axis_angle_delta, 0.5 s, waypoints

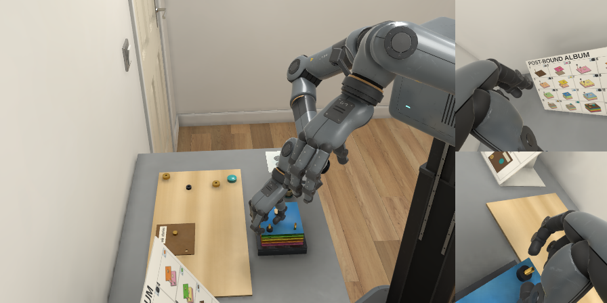R 454 -223 934, 0 2 -100, 99 -11 -1, 21, tips 17 21 108, 26 72 109, 6 44 73, -13 40 65. L 604 59 1367, 0 0 -100, -100 0 0, 96, tips 17 13 122, 29 -106 123, 6 -107 125, -18 -107 121. Base. Camera 1103 476 1858, -49 -66 -58, -79 61 -3

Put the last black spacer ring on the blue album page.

right position: 1.1 -8.4 5.0; rotation: -0.33 0.84 -0.43 0.4; gripper: 2.1; thumb: 0.0 0.0 0.0; index: 0.0 0.0 0.0; middle: 0.0 -0.1 0.2; ring: 0.0 0.0 0.1
left position: 0.0 -0.1 -0.1
base: 0.0 0.0 0.0
